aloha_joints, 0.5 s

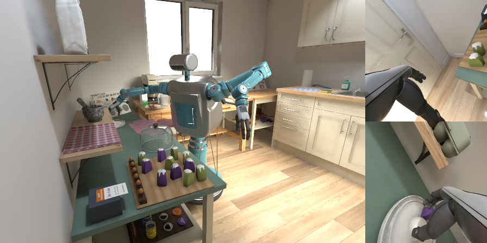R joints 121 114 -108 102 63 -54 8, 374 -672 120, -8 -25 -96, 95 -30 0, 61, tips 15 9 125, 24 85 125, 7 84 125. L joints 58 130 -55 134 71 -51 72, 349 530 210, 0 0 -100, -73 -68 0, 96, tips 15 12 123, 21 -106 124, 4 -106 125. Torso joints 178. Base. Camera 1214 890 556, -72 -63 -30, -65 76 -2
[1.010, 2.276, -0.957, 2.341, 1.231, -0.882, 1.265, 1.00, 0.015, 0.012, 0.123, 0.021, -0.106, 0.124, 0.004, -0.106, 0.125, 2.105, 1.995, -1.882, 1.788, 1.096, -0.934, 0.146, 0.63, 0.015, 0.009, 0.125, 0.024, 0.085, 0.125, 0.007, 0.084, 0.125, 0.178, 0.000, 0.000, 0.000]

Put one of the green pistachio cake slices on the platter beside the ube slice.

[1.009, 2.274, -0.958, 2.341, 1.230, -0.882, 1.266, 1.00, 0.015, 0.012, 0.123, 0.021, -0.106, 0.124, 0.004, -0.106, 0.125, 2.078, 2.050, -1.919, 2.264, 0.923, -1.042, 0.379, 0.63, 0.015, 0.009, 0.125, 0.024, 0.085, 0.125, 0.007, 0.084, 0.125, 0.178, 0.000, 0.000, 0.000]
